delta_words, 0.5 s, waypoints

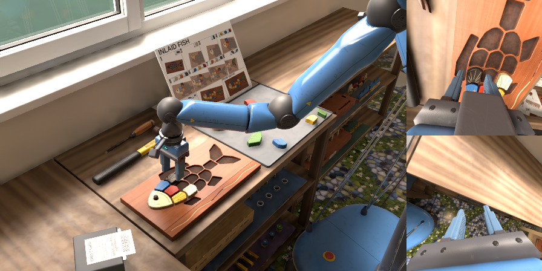R 666 676 1548, -19 87 44, 16 -42 89, 42. L -84 825 936, 0 100 0, 76 0 -65, 48. Base. Camera 876, 1 59 81, 100 -1 0

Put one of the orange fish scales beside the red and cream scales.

R right 0 L right 78 up 22 away 89 ccw 9 B500500500
